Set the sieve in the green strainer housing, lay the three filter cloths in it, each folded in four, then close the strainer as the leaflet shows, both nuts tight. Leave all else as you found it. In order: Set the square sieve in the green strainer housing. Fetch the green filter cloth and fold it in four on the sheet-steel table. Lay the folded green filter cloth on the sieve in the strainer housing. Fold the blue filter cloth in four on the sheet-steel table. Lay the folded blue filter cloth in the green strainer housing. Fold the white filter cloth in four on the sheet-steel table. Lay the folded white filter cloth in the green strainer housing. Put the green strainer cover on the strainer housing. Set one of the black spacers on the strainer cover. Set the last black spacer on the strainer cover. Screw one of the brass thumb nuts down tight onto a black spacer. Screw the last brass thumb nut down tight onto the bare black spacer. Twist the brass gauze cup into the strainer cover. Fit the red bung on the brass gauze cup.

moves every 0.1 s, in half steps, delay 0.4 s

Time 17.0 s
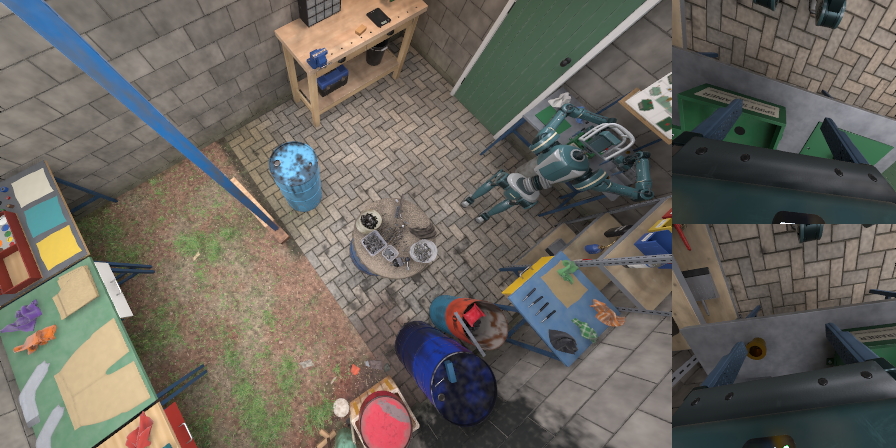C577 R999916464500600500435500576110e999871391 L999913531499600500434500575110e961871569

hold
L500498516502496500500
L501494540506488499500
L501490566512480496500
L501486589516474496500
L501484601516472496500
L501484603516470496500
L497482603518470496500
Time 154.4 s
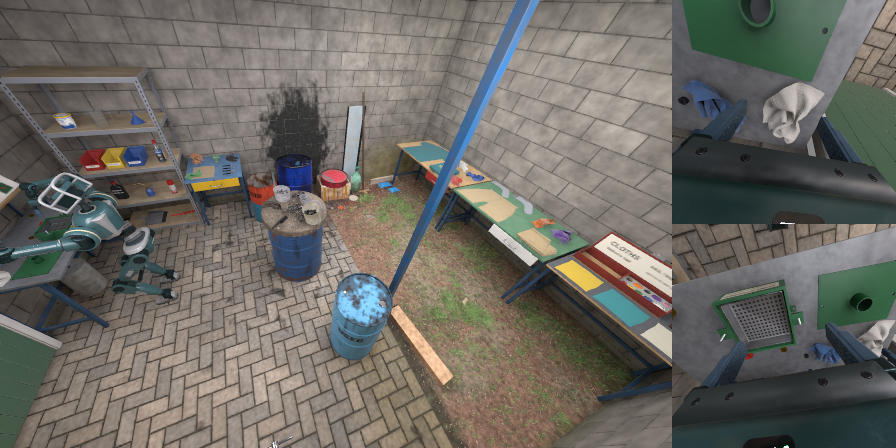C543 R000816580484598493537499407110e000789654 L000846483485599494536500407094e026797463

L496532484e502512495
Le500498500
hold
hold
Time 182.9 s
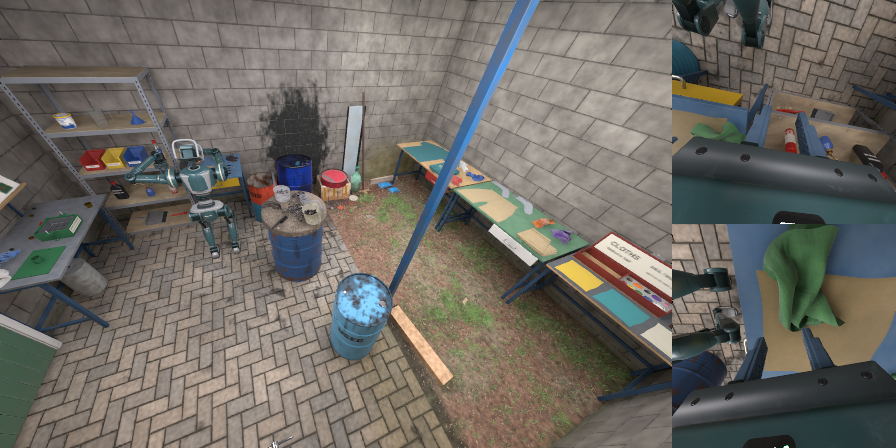C543 R123859830500600500445500584050e197800825 L085835760500600500407500464035e053810699

hold
R500500500
hold
R500504500
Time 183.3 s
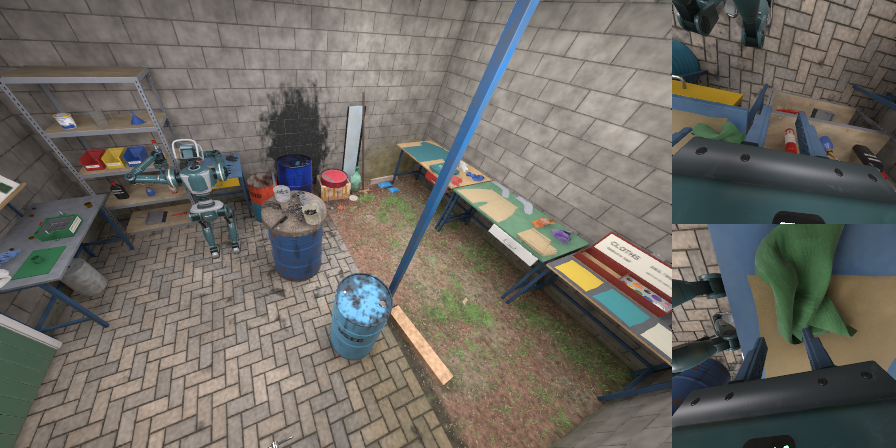C543 R122869830500600500449500586050e196805825 L085835760500600500407500464035e053810699

R500510500
R500512500
R500512500
R500510500
R500510500
R500512500
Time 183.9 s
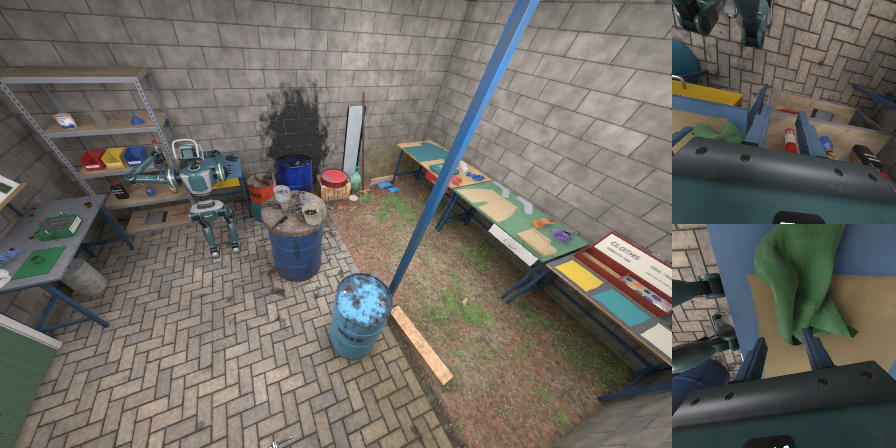C543 R122870830500600500449500586050e196805825 L085835760500600500407500464035e053810699

R500512500
R500510500
R500510500
R500512500
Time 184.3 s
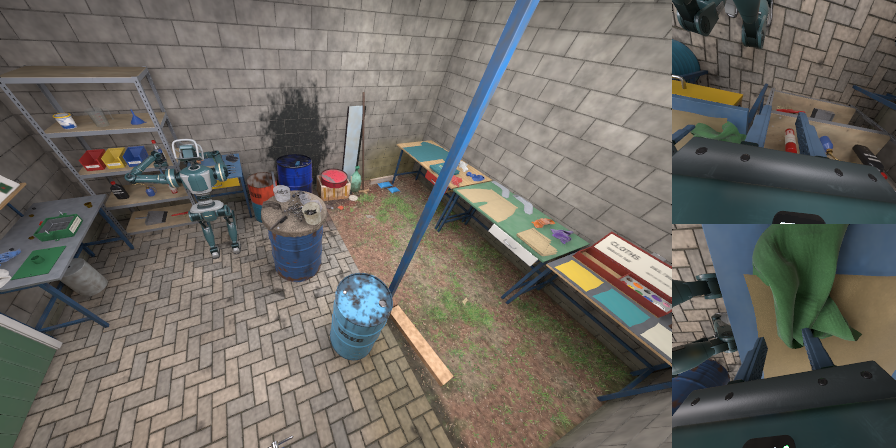C543 R122872830500600500449500586050e196807825 L085835760500600500407500464035e053810699

R500512500
R500512500
R500510500
R500510500
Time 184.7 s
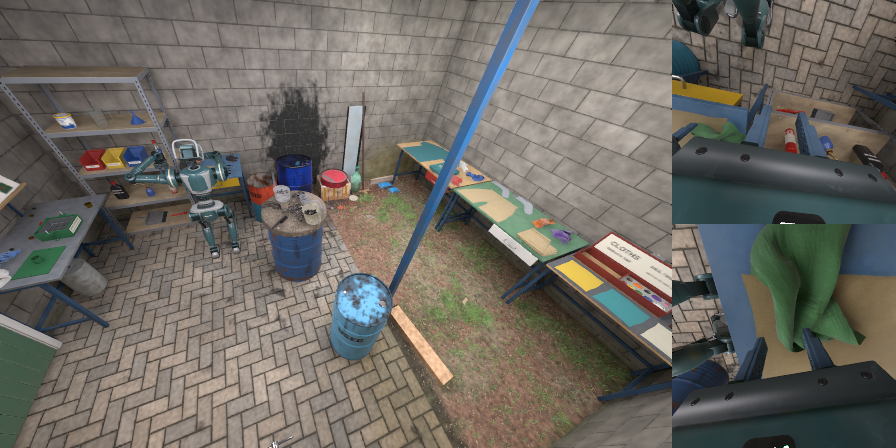C543 R122875830500600500448500586050e196808826 L085835760500600500407500464035e053810699

R500512500
R500510500
R500508500
R500508500
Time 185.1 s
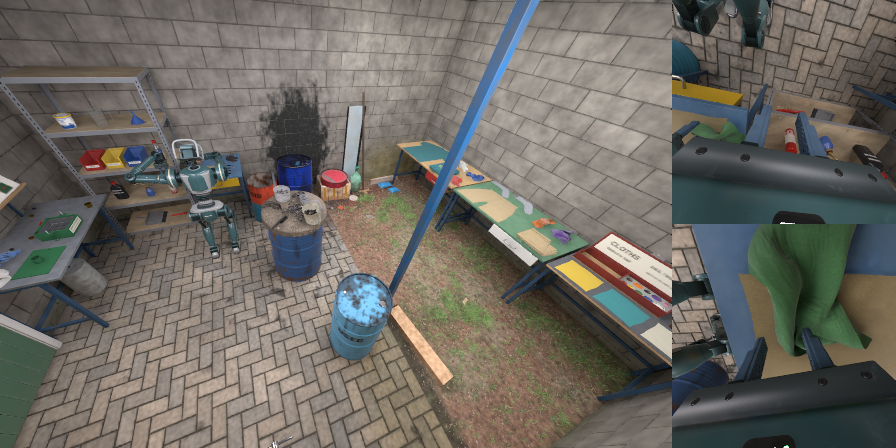C543 R122877830500600500449500586050e196809826 L085835760500600500407500464035e053810699

hold
hold
hold
hold
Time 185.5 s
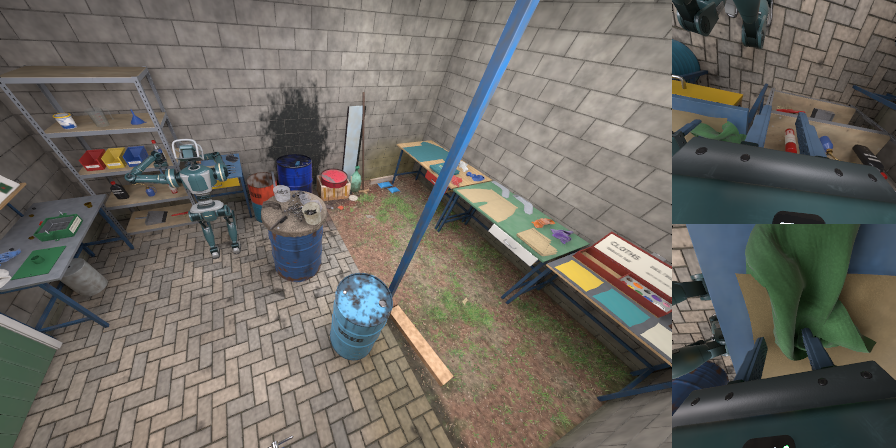C543 R122879830500600500448500586050e196810826 L085835760500600500407500464035e053810699

R500500500500500500460
R500500500500500500460
R500500500500500500460
R500500500500500500463
hold
